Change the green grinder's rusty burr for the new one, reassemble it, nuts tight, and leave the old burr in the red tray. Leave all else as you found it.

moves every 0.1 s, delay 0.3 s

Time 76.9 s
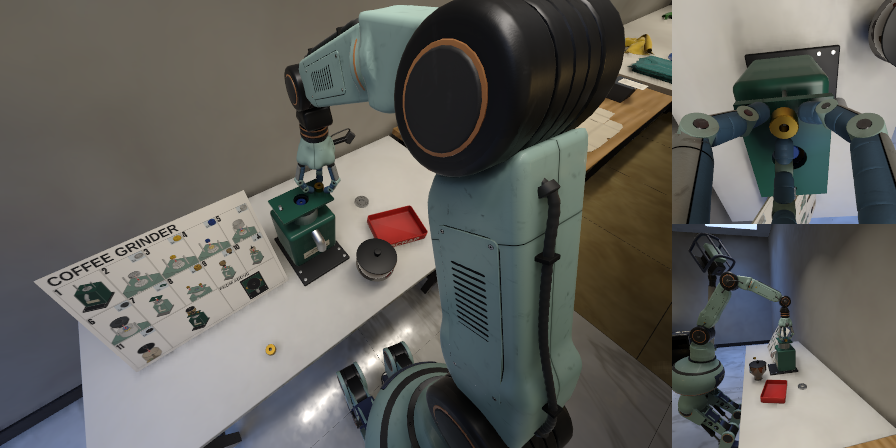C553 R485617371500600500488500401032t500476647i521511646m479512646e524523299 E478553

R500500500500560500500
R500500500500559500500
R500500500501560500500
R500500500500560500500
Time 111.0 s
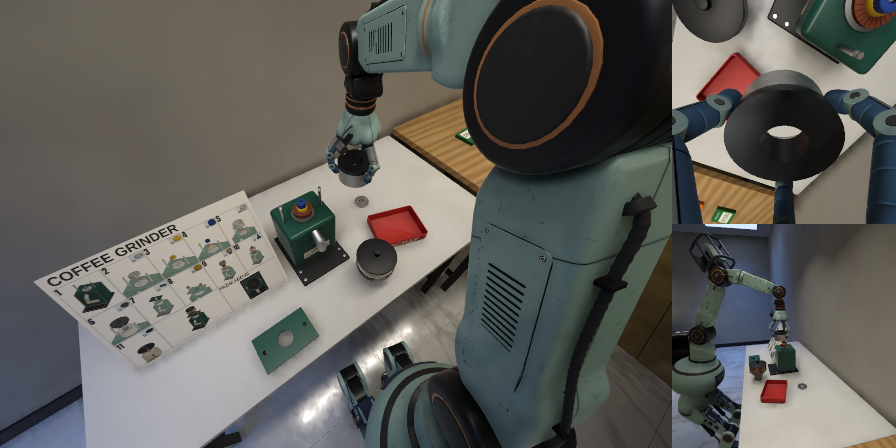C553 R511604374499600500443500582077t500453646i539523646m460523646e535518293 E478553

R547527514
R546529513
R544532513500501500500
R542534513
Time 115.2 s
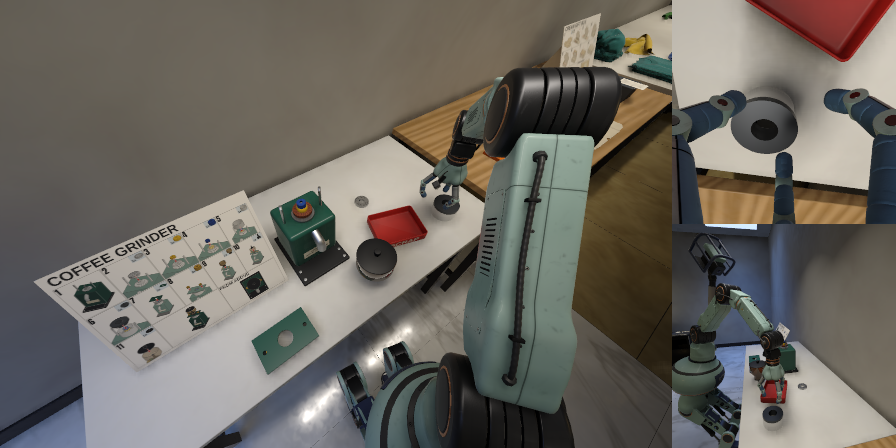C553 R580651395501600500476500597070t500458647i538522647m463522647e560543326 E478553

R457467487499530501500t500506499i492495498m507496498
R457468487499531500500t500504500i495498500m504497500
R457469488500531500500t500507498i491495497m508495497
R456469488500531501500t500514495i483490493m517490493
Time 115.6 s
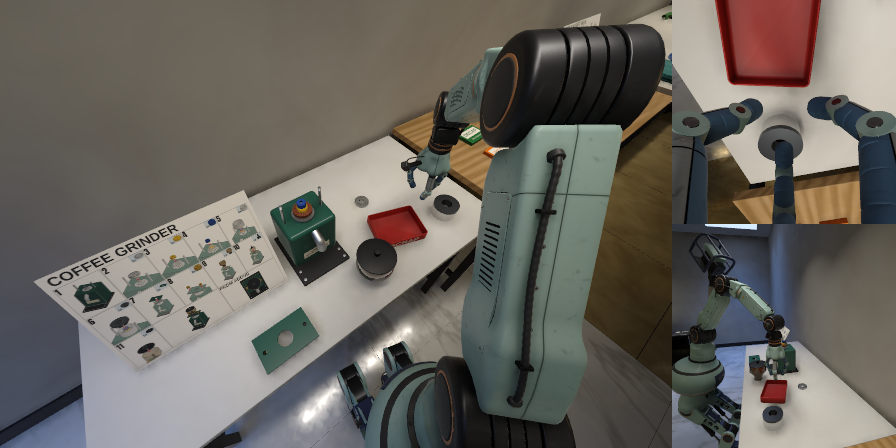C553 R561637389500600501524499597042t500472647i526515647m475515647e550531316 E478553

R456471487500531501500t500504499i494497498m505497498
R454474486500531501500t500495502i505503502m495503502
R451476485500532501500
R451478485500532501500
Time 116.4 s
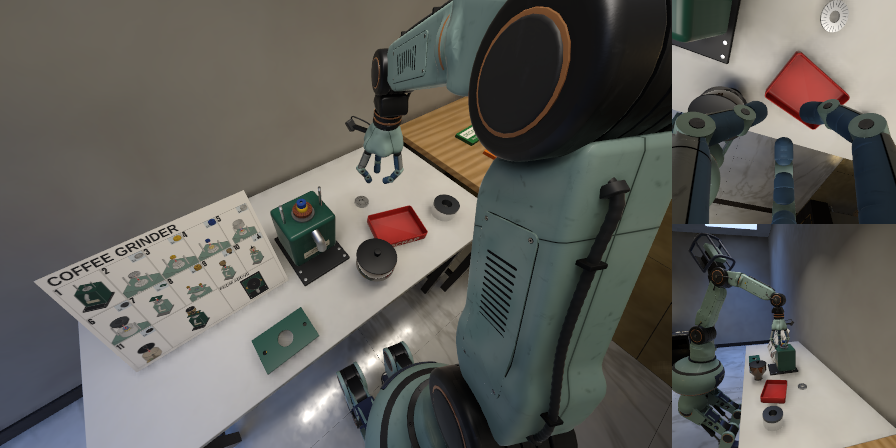C553 R521613377500600501592499539033t500475647i521512646m479512646e537519297 E478553

R448493484500531501500
R448496485500531501500
R447500485500532501500
R451506486500531501500
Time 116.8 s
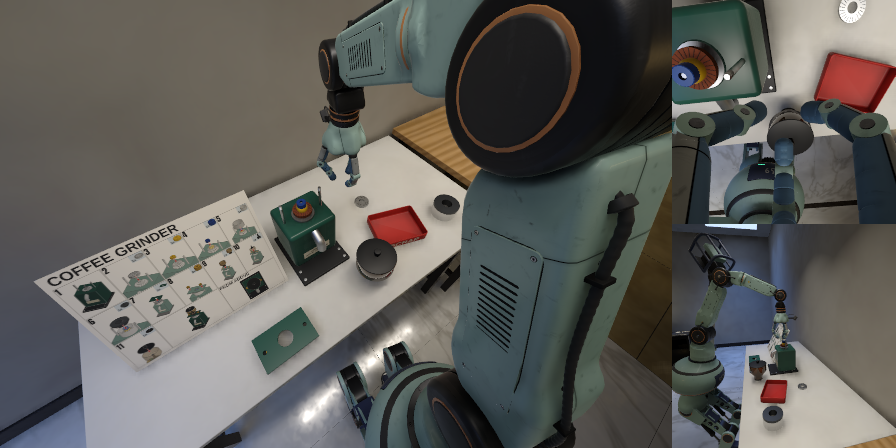C553 R498608370501600500600499493034t500475647i522513646m478512646e531518293 E478553

R463524489500530501500
R480539494500526501500
R492539498500516501500
R498527500
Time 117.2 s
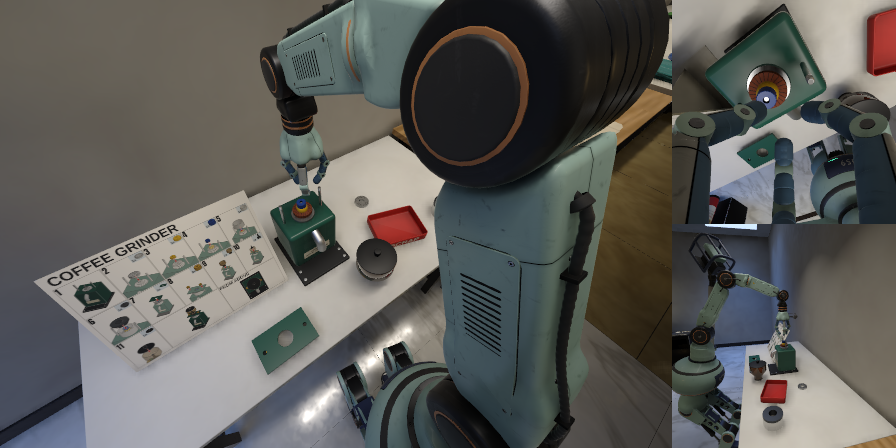C553 R477609363501600500586499449034t500475647i522513646m478512646e525520294 E478553

R501515500
hold
R500500500
hold
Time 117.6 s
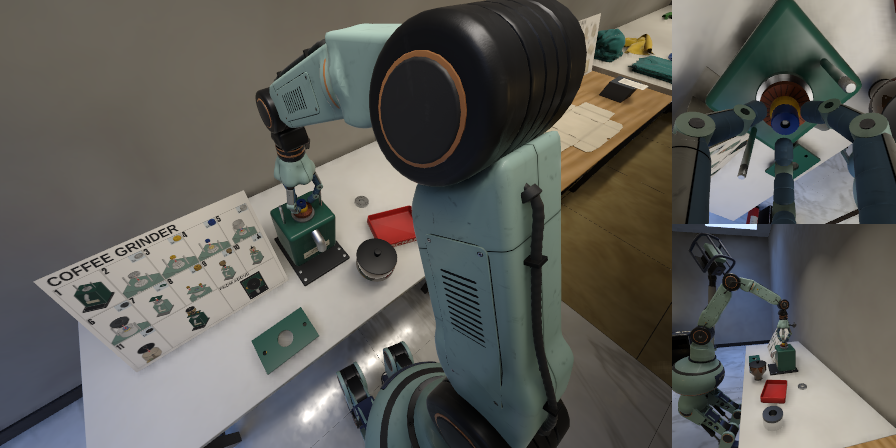C553 R473624362500600500574500433034t500474647i522513646m478513646e520524298 E478553

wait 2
Rt500506500i496497500m504498500
hold
R501500500500499500500
R501500500500497500500t500506500i496498500m504498500
R500500500500496500500t500505500i496498500m504498500
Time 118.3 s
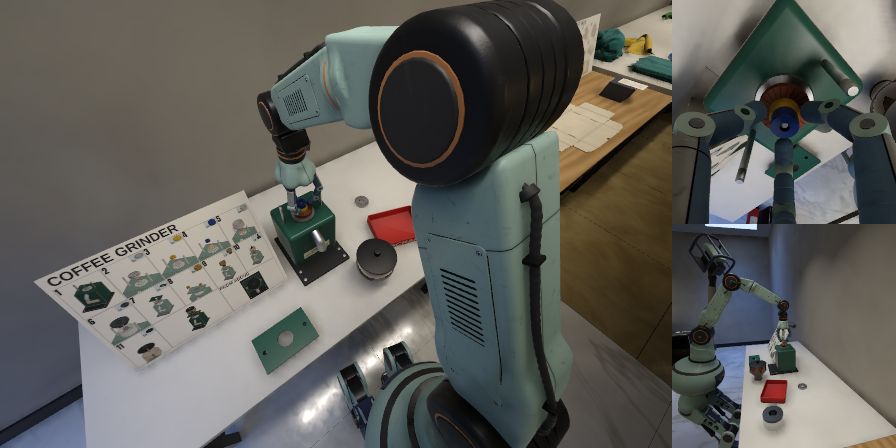C553 R473624362500600500575500433033t500475647i521512647m479512646e520524298 E478553

R500500500500492500500t500500499i496498500
R500500500500472500500t500503499i498499500m501499500
R500500500500452500500t500509496i492494495m508495496
R500500500500442500500t500515493i485489490m515491491
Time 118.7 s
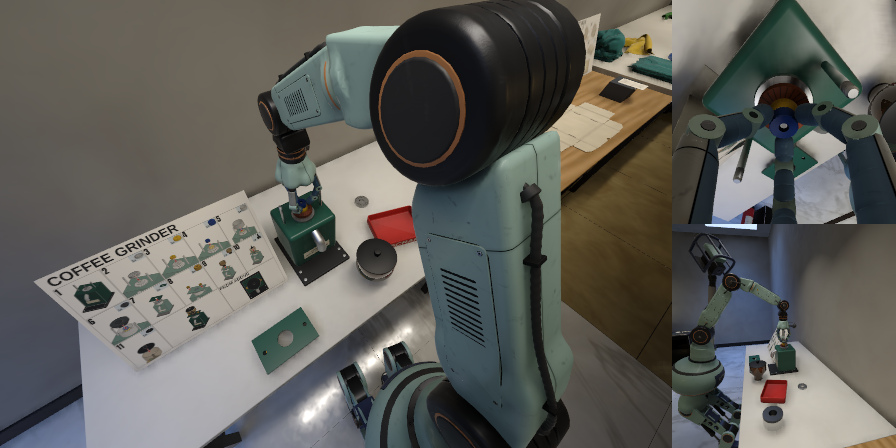C553 R473624362500600500577500436022t500482647i517510647m483510647e520524298 E478553

R500500500500440499500t500518491i481486487m519489488
R500499500500440499500
R500499500499440500500
R500499500499441500500i483486488m517489490
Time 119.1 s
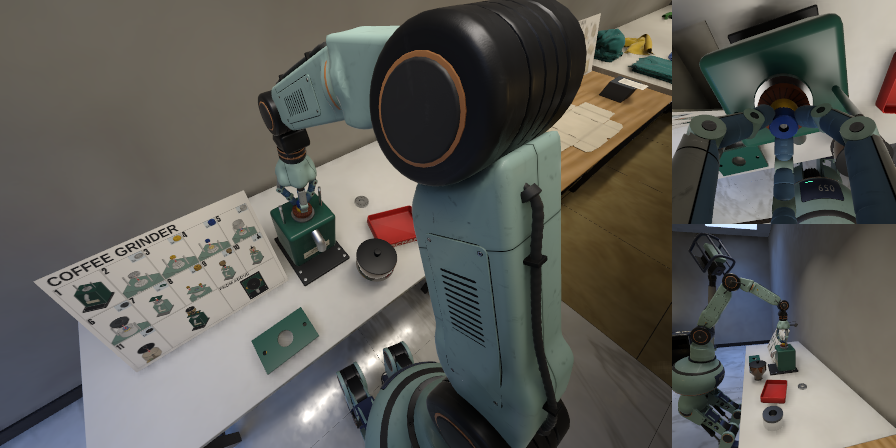C553 R473624362500600500600500492019t500483647i515510646m485509646e520524298 E478553

R500499500500441500500i483485488
R500499500500440500500
R500499500500440499500
R500499500500440499500
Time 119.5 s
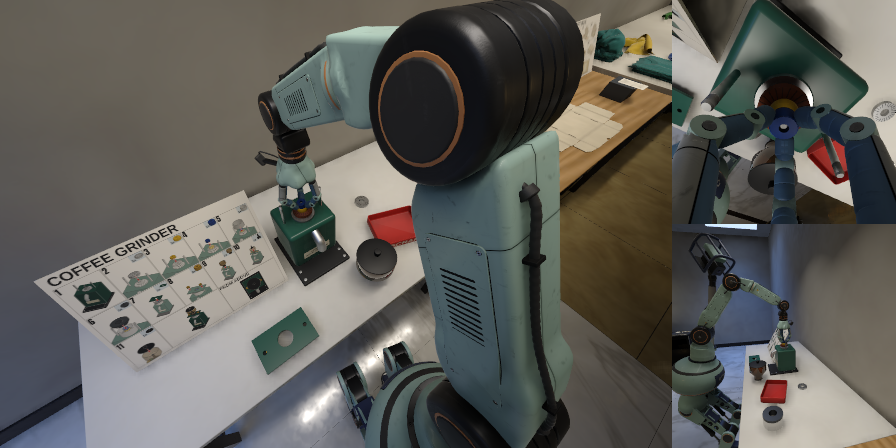C553 R473624362500600500569500572018t500483646i514510646m485509646e520524298 E478553

R500499500500440500500
R500499500499440500500
R500499500500441499500
R500499500500441500500i484484488
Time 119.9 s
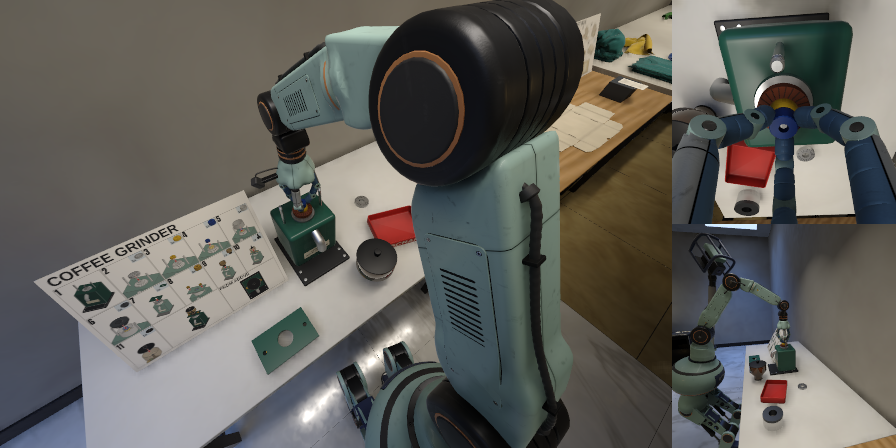C553 R473624362500600500486500599018t500483646i514510646m485509646e520524298 E478553

R500499499500440500500
R500499500500440500500
R500499500500440499500
R500499500500440499500
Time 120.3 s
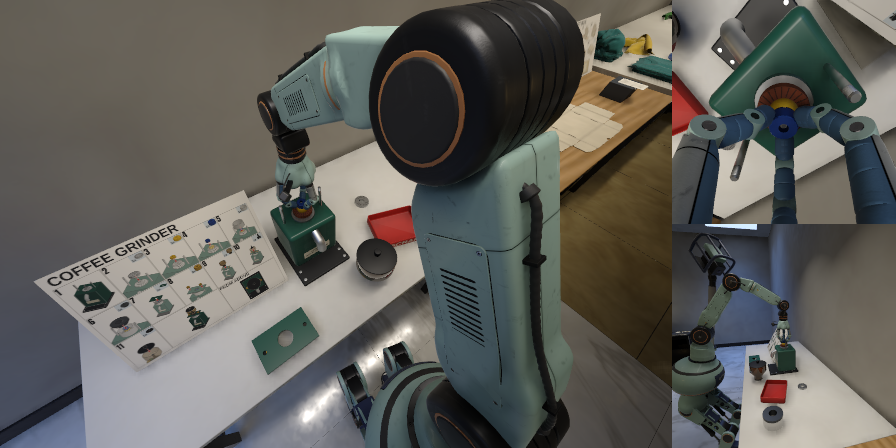C553 R473624362500600500414500551018t500483646i514510646m486509646e520524298 E478553

R500499500500440500500
R501499500499440500500
R501499500500440500500
R500499500500439500500
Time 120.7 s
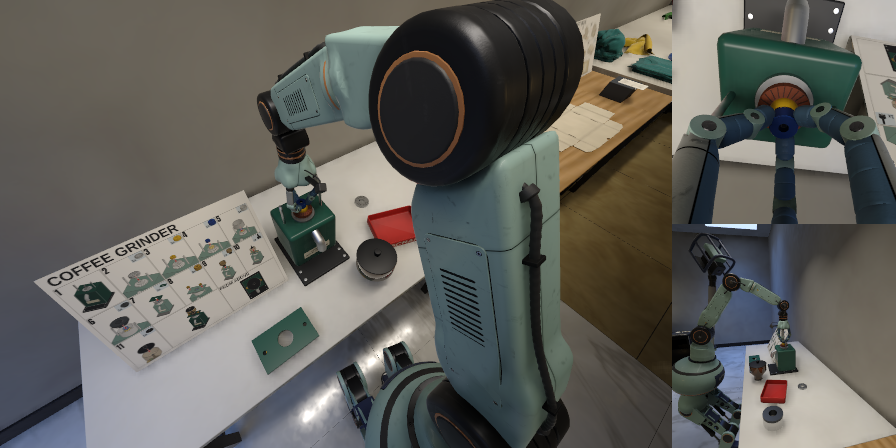C553 R473624362500600500406500465018t500483646i515509646m486509646e520524298 E478553

R500499500500441499500
R500499500500440499500
R500499500500443500500i484484488m515488490
R500499500500465500500
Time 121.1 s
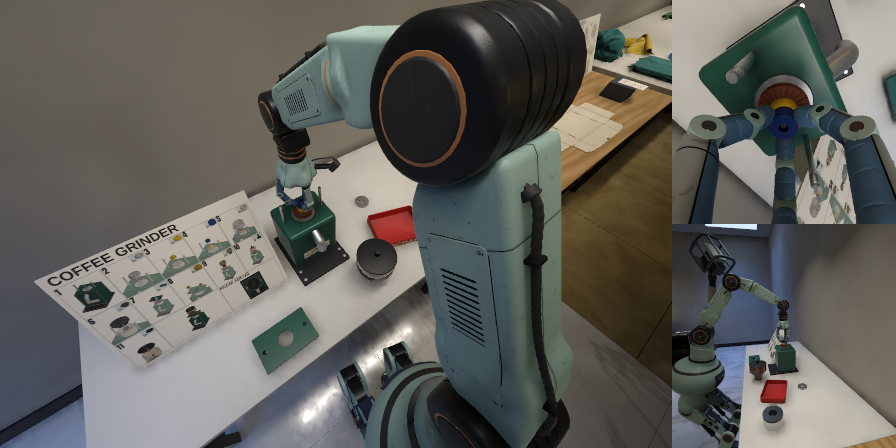C553 R473624362500600500469500405018t500483646i515509646m486509646e520524298 E478553

hold
R500499500500498500500
hold
hold
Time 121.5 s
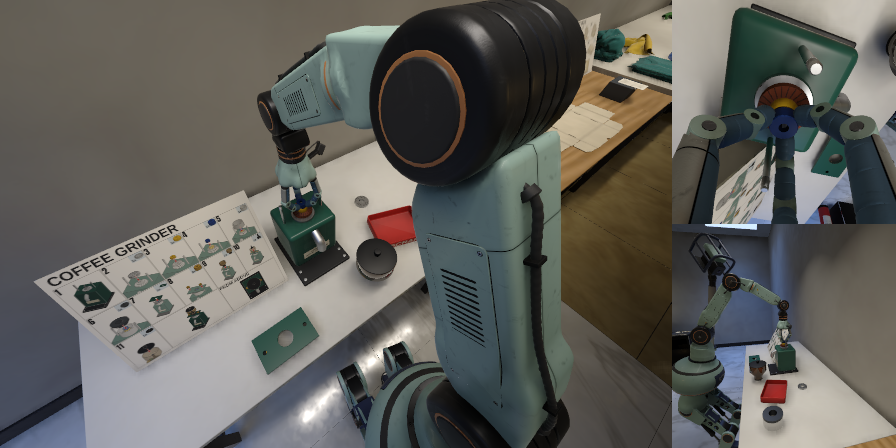C553 R473624362500600500542500409018t500483646i515509646m486509646e520524298 E478553

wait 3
R500498500
hold
hold
R500498500500501500500t500509497i491491495m508494496
R500498500500502500500t500499500i499500500m501500500
R500498500500504500500t500498500i502501500m498501500
R501499500500509500500t500496499i503502499m496502499
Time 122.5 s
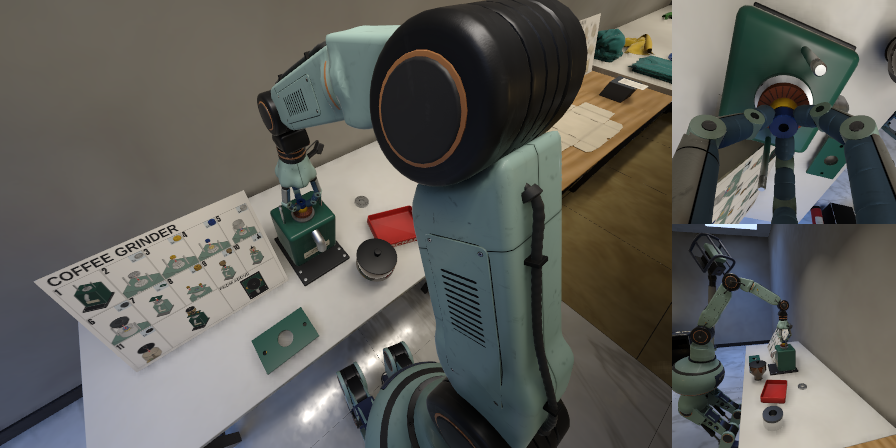C553 R473624362500600500543500410018t500483647i515509646m486509646e520524298 E478553

R501500500500528500500i503502499m496501499
R500500500500548500500i502501500
R500500500500558500500
R500500500500560501500t500499500i501500500
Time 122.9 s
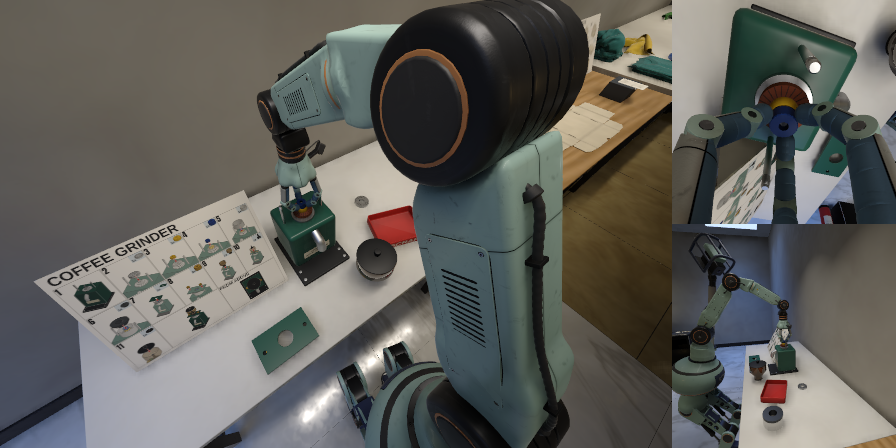C553 R473623362500600500536500407023t500480647i517510646m484511646e520524298 E478553

R500501500500560501500i501500500m499500501
R500500500500560500500
R500500500500560500500
R500500500500560500500t500499500
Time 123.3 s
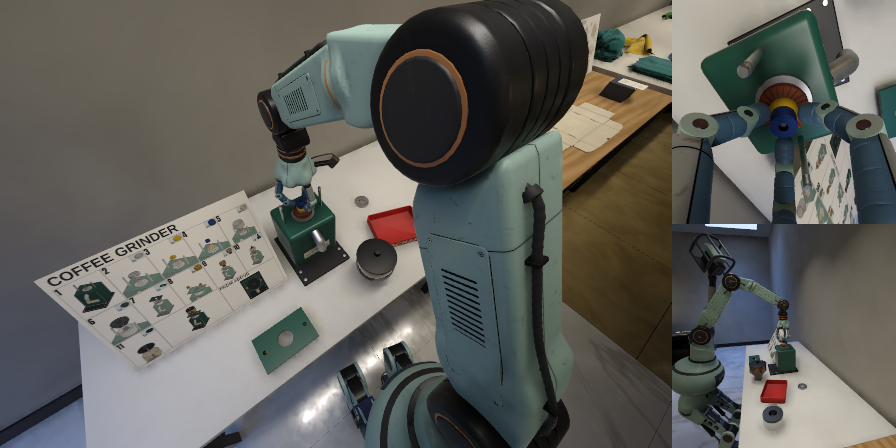C553 R474623362500600500459500409028t500478646i519511646m481511645e520524298 E478553

R500500500500560500500
R500500500500560500500m499500500
R500500500500559500500
R500500500500560500500
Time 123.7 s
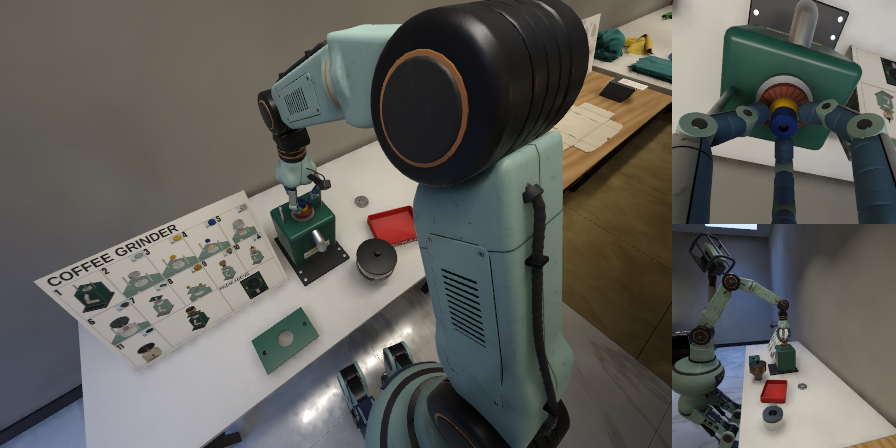C553 R474623362500600500403500475030t500477646i520511646m480511646e520524298 E478553

R500500500501560500500
R500500500501559501500
R500500500500560501500
R500500500500560500500
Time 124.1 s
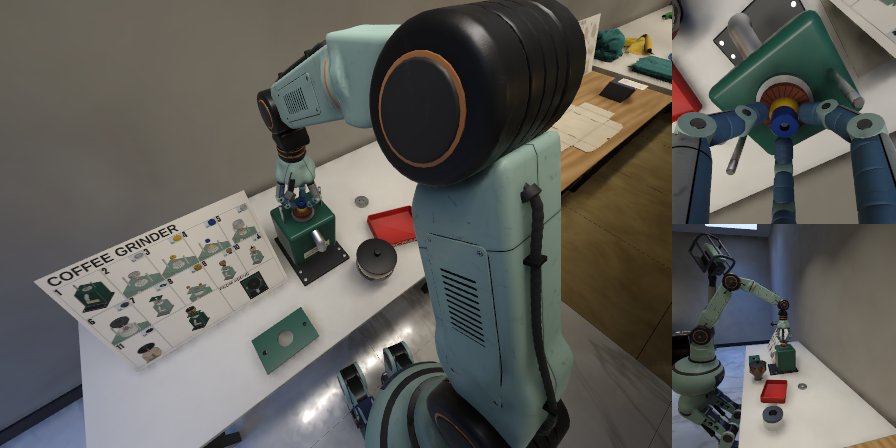C553 R473623362500600500420500561030t500476646i520511646m480511646e520524298 E478553

R500500500500560500500
R500500500501561500500
R500500500501560500500
R500500500500559501500
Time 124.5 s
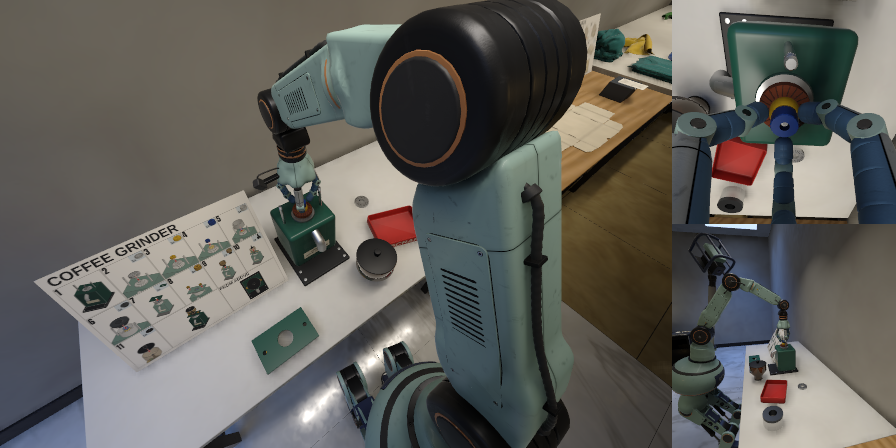C553 R473623362500600500496500600031t500476646i520511646m479511646e520524298 E478553

R500500500500560501500
R500500500500560500500
R500500499501561500500
R500500500501560500500
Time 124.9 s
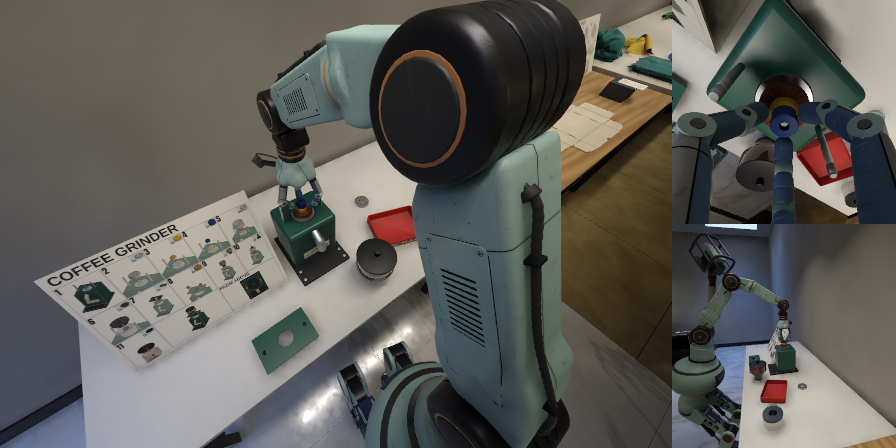C553 R473623362500600500576500565031t500476646i520511646m479511646e520524298 E478553

R500500500500559500500
R500500500500556500500
R500500500500534500500
R500500500500513500500
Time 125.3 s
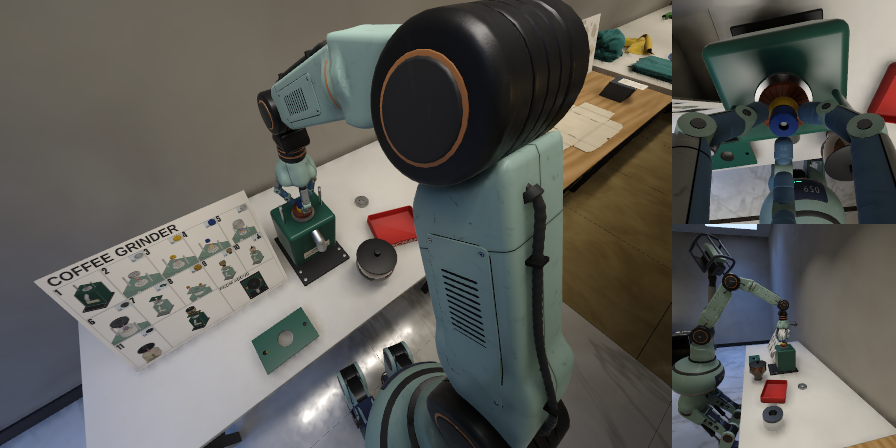C553 R474623362500600500598500481031t500476646i520511646m479511646e520524298 E478553

hold
hold
hold
hold
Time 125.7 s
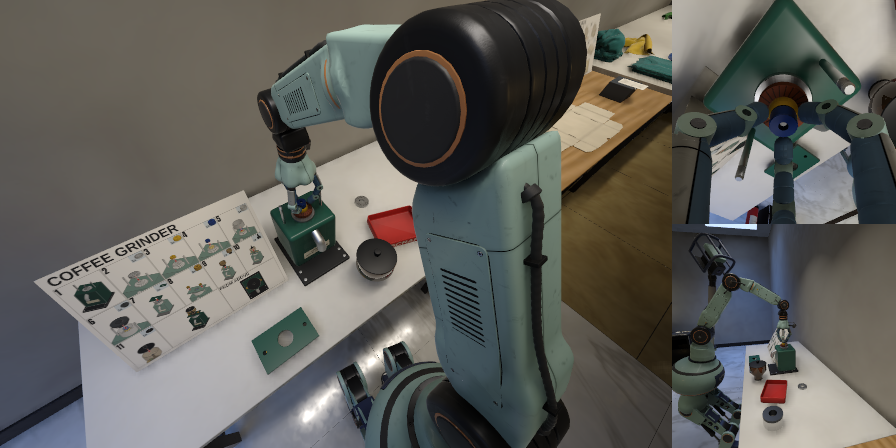C553 R473623362500600500574500433031t500476646i520511646m479511646e520524298 E478553

hold
R500501500
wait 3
R500500500500499500500t500504500i496498500m504498500
R500500500500497500500
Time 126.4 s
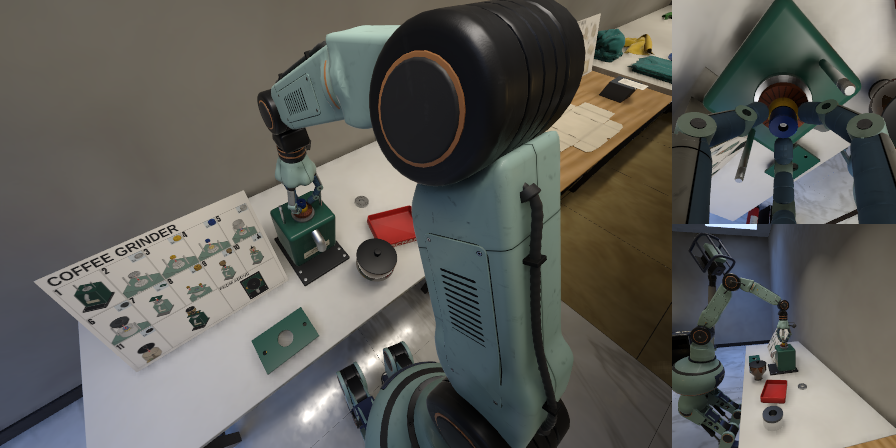C553 R474624362500600500574500433031t500476646i520511646m479511646e520524298 E478553

R500500500500496500500t500504500
R500500500500492500500t500504500i496498500m504498500
R500500500500472500500t500499500i496498500m504498500
R500500500500452500500t500501500i500499500m501500500
R500500500500442500500t500506497i493495496m508496496
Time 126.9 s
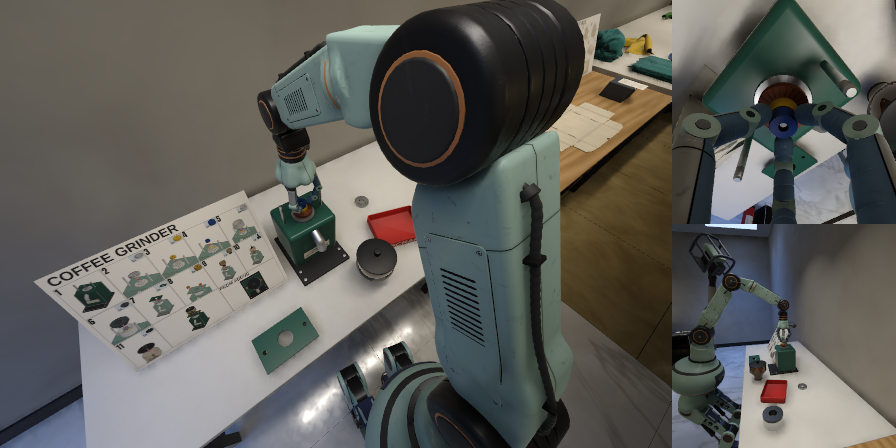C553 R474624362500600500577500436024t500480646i517510646m483510646e520524298 E478553

R500500500500441500500t500513494i486490491m515492491
R500500500500441500500t500517492i480487487m519489488
R500499499500439500500m518490489
R500499499499440500500t500515493m517490490
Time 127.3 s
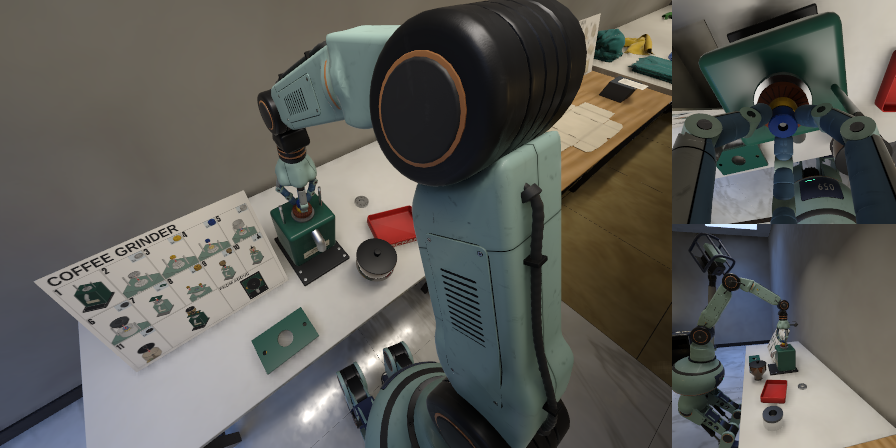C553 R474624362500600500600500492022t500480647i516510647m484509647e520524298 E478553

R500499499499441499500
R500499499500441499500m516489490
R500499499500440500500
R500499499499439500500
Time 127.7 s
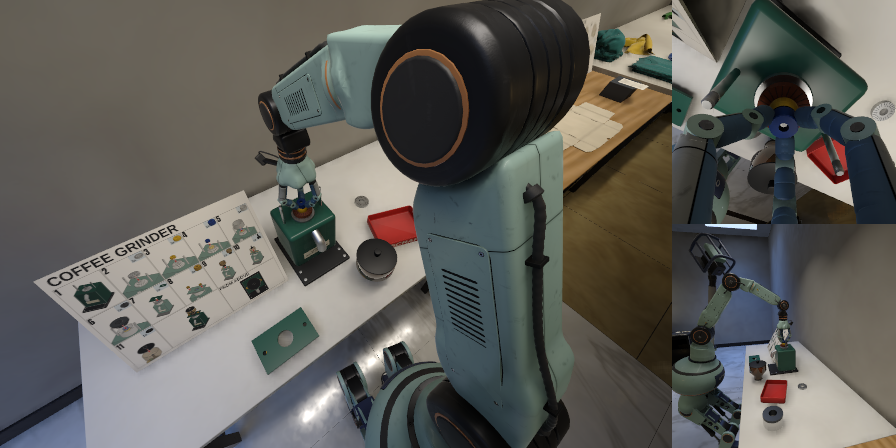C553 R474624362500600500569500573018t500482646i514510646m486509645e520524298 E478553

R500499499499441500500
R500499499500441500500
R501499499500440499500
R501499499500439499500
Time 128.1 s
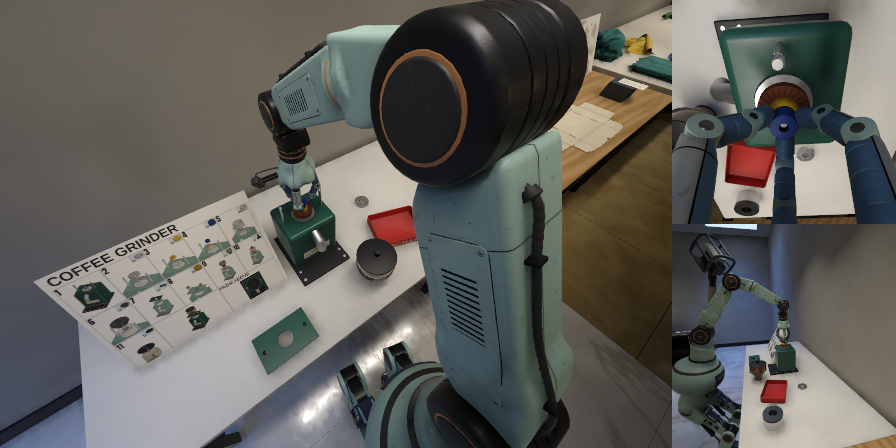C553 R473624362500600500486500599018t500482646i514511646m486509645e520524298 E478553

R501499499500439499500
R501499499499440500500
R501499499499440500500
R501499499500440499500
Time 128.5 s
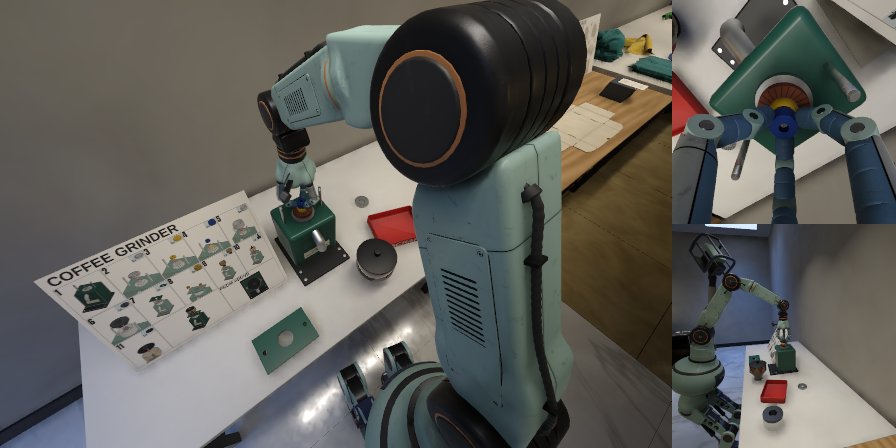C553 R474624362500600500414500552018t500482646i514511646m486509646e520524298 E478553

R501499499500440499500
R501499500500440500500
R501499500500441500500i483486489
R501499500500439499500
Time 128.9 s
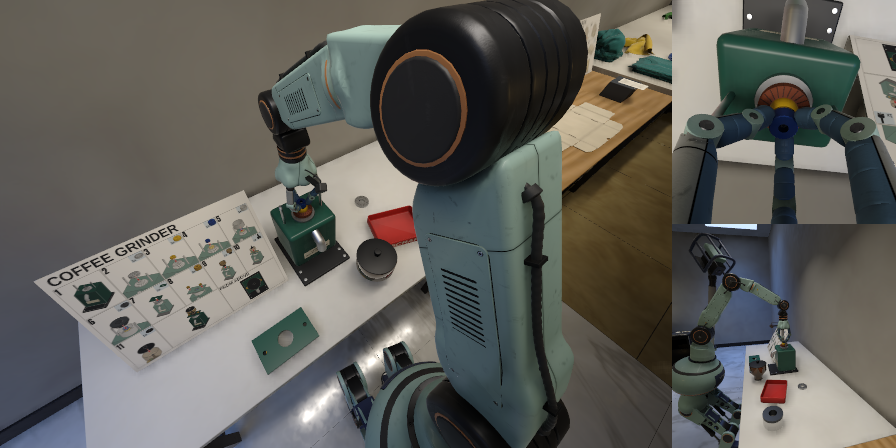C553 R473624362500600500406500466018t500482646i514511646m485509646e520524298 E478553

R501499500500439499500
R501499500500440500500
R500499500500445500500
R500499500500466500500
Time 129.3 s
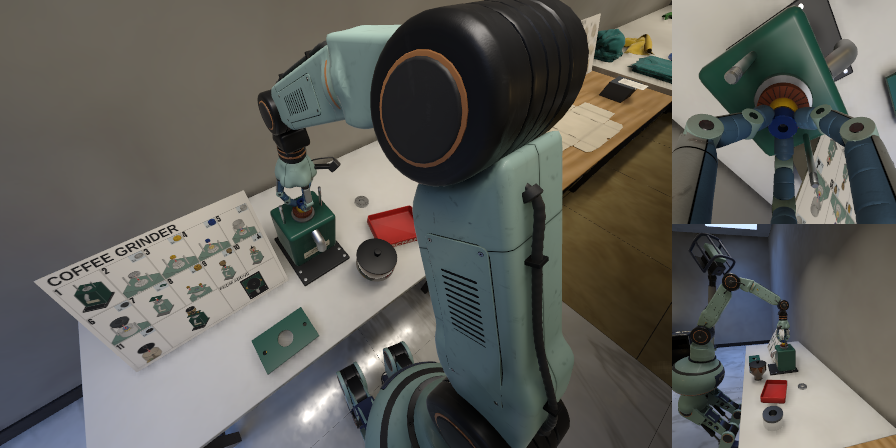C553 R473624362500600500468500405018t500482646i514510646m485508646e520524298 E478553

R500499500500488500500
Rt500513494i486488491m514492492
Rt500510495i489490493m511493494
R500499500500500500500
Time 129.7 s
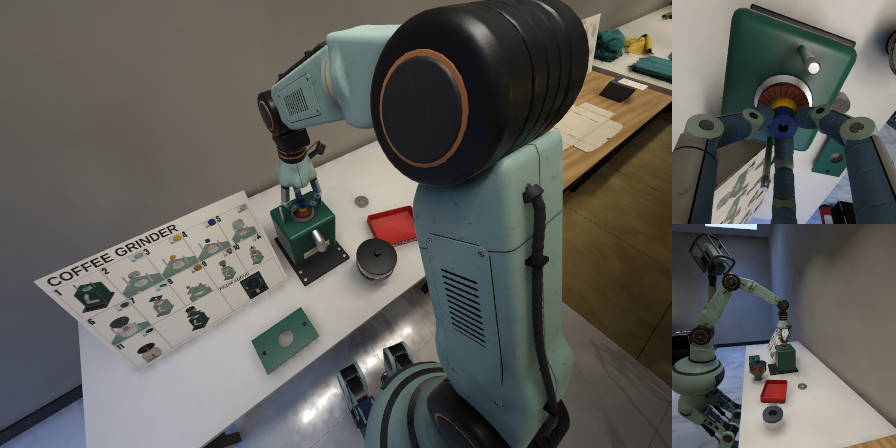C553 R473624362500600500541500409018t500482646i514510646m486508646e520524298 E478553

hold
Rt500506498i494495497m506497498
R500499500500502500500t500501500i499500500m501500500
R500499500500503500500t500498500i502501500m498501500
R500500500500504500500t500497500i503502500m497502500
R500500500500517500500
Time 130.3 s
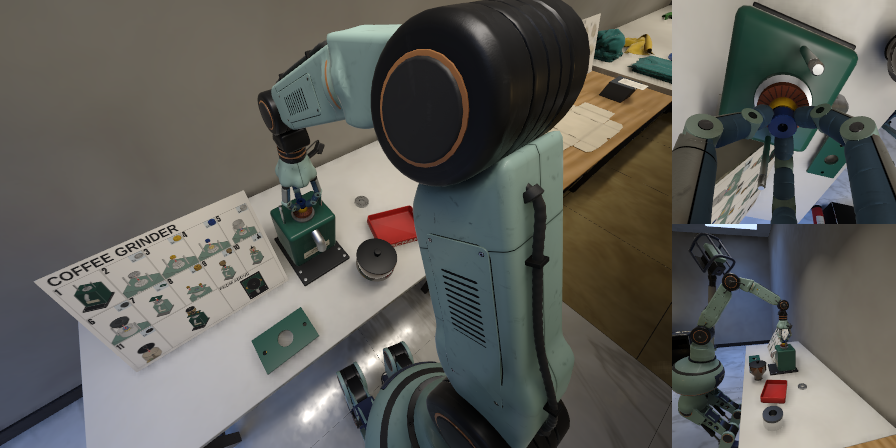C553 R474623362500600500543500410019t500481646i514510646m485508646e520524298 E478553

R500500500500539500500
R500500500500554500500i502501500m498501500
R500500500500560500500t500499500i502500500m498501500
R500500500500560500500i502500500m498501500
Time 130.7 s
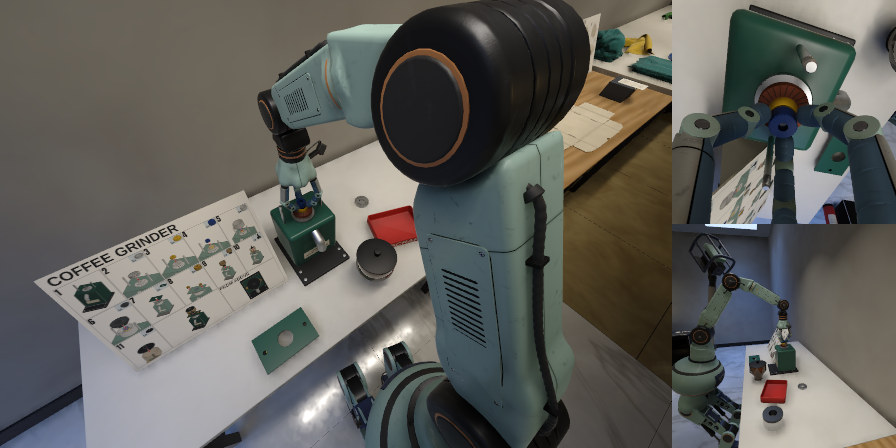C553 R473623362500600500531500405026t500478646i517512646m483510646e520524298 E478553

R500500500500560500500
R500500500500560500500
R500501500500561500500
R500501500501560500500
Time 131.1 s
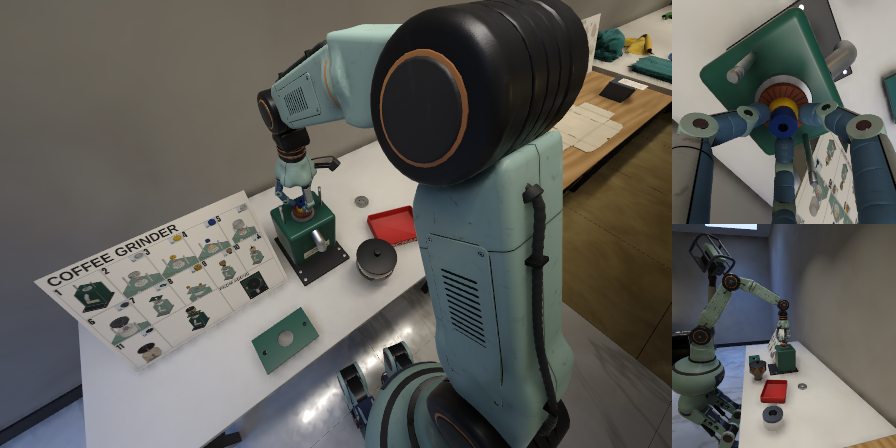C553 R473623362500600500449500414029t500477646i519512646m481511646e520524298 E478553

R500500500501559500500
R500499500500561501500
R500500500500560501500
R500500500500560500500
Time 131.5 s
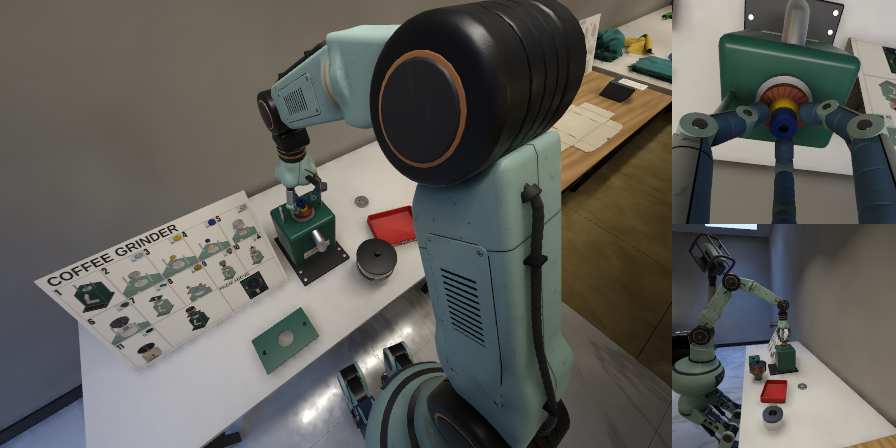C553 R474623362500600500401500486030t500477646i520512647m480512646e520524298 E478553

R500500500500560500500
R500500500500560500500
R500500500501560500500
R500500500501560500500
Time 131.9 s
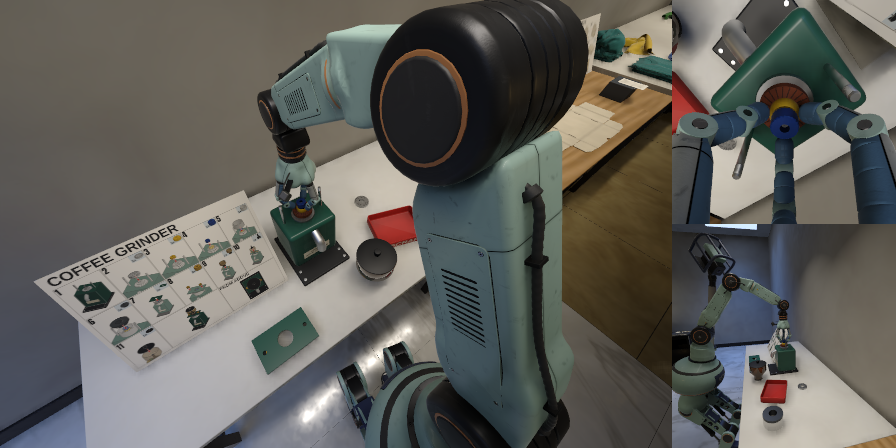C553 R473623362500600500428500569030t500477646i520512647m480512646e520524298 E478553

R500500500500559501500
R500500500500561501500
R500500500501560500500
R500500500501559500500
